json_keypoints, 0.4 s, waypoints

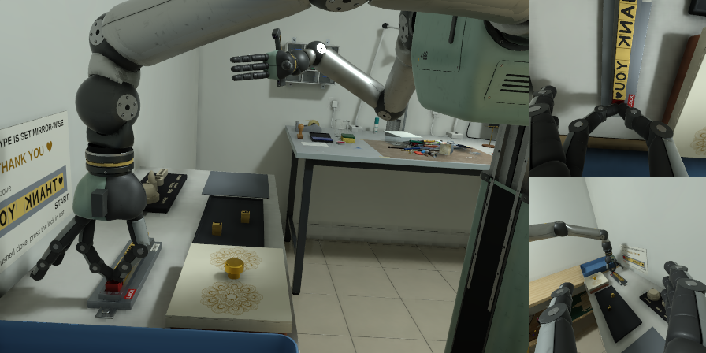R 451 -293 1125, 47 88 -7, 87 -47 -12, 126, tips 0 -75 145, 23 74 147, 0 74 147, -23 74 147. L 652 275 848, 0 0 -100, -100 0 0, 0, tips 0 8 144, 23 -89 139, 0 -4 144, -23 -93 137. Base. Camera 475 818 1152, -5 -96 -27, -100 3 7
{"right": {"points": [394.4, -398.7, 1132.7, 387.1, -258.4, 1133.4, 514.4, -327.8, 1115.9], "thumb": [0.0, -75.3, 145.1], "index": [23.0, 73.6, 146.7], "middle": [0.0, 73.6, 146.7], "ring": [-23.0, 73.6, 146.7]}, "left": {"points": [651.9, 274.7, 967.6, 642.0, 275.1, 847.6, 662.0, 275.1, 847.6], "thumb": [0.0, 8.2, 144.0], "index": [23.0, -89.1, 139.0], "middle": [0.0, -4.3, 144.3], "ring": [-23.0, -92.7, 137.1]}, "base": [0.0, 0.0, 0.000]}

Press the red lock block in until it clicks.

{"right": {"points": [398.8, -397.6, 1132.0, 391.5, -257.3, 1132.5, 518.8, -326.7, 1114.8]}, "left": {"points": [652.4, 275.4, 966.4, 641.8, 276.0, 846.4, 661.8, 276.0, 846.3], "thumb": [0.0, -1.9, 141.1], "index": [23.0, -80.3, 144.2], "middle": [0.0, 6.8, 140.3], "ring": [-23.0, -83.2, 142.6]}, "base": [0.1, 0.0, 0.000]}
